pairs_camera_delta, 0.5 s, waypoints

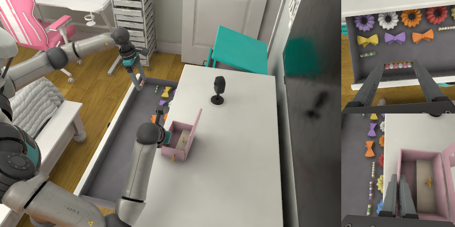R -12 83 979, 23 11 97, 94 23 -25, 5. L -131 -138 1174, 28 72 64, -24 70 -67, 63. Camera 891, -1 -69 -72

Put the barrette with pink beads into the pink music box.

R: position x=-22 y=-1 z=+1 rotation rx=+0.5 ry=-2.0 rz=-2.2 grip=+19 | L: position x=+28 y=+34 z=-80 rotation rx=-0.9 ry=+2.5 rz=-1.4 grip=-10
